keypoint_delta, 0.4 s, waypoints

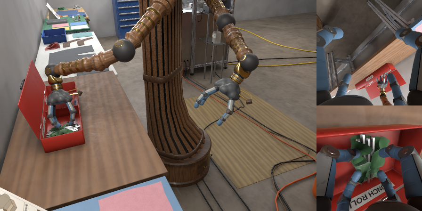R -521 699 1027, 17 87 -47, -45 -35 -82, 67, tips 0 -43 179, 44 0 179, 0 44 179, -45 0 179. L 233 608 959, -57 81 -15, 29 2 -96, 160, tips 0 89 179, 90 0 179, 0 -90 179, -90 0 179. Base. Camera 1599, -2 51 86, 100 3 0

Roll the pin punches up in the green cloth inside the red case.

R503495492502502505498499497t500499500i500500500m500500500r501500500 L500500500499500504501500496t500500500i501500499m500501500r500500499 B500500500
